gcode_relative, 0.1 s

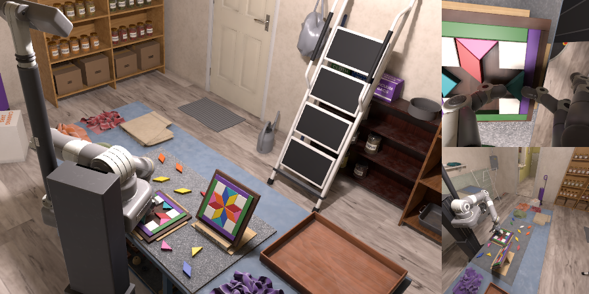R 329 62 53, -5 3 -100, -90 43 6, 26, tips 0 -28 158, 30 112 167, 0 21 161, -30 112 167. Base. Camera -903 -674 1435, 79 25 -57, 34 -94 6

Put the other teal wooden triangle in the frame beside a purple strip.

G91 G1 X-0.2 Y0.0 Z-2.1 A0.0 B0.0 C0.0 S11.5
